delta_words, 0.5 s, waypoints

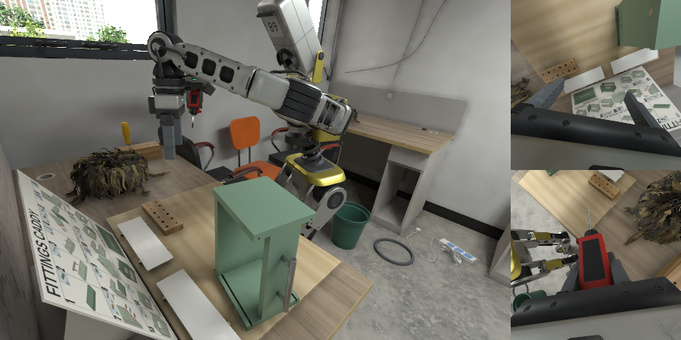R -248 232 1103, 8 84 -54, -99 2 -13, 42. L -178 218 563, 2 100 -9, 14 -9 -99, 110. Base. Camera 533, 3 43 90, 100 -6 0

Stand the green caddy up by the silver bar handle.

R up 1 tipaway 0 close 10 L right 12 up 4 near 7 tipaway 4 ccw 3 tipright 1 close 40
